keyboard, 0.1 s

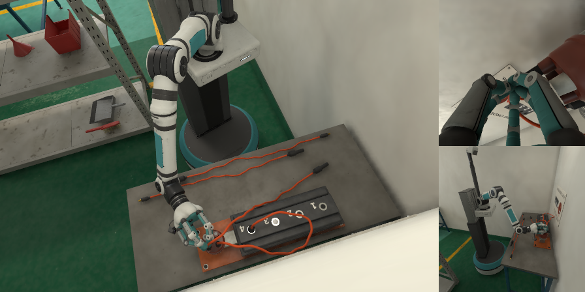R -116 821 66, 57 -3 -82, 82 -4 57, 3, tips 0 -6 140, 10 -11 143, 10 7 143, -1 10 142, -10 -3 143. Base. Camera 1828, -8 89 45, 100 9 0

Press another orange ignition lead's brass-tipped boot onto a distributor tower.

> x3 thumb 0 -13 6 index 18 -6 11 middle 11 15 10 ring -11 16 10 little -18 -6 11
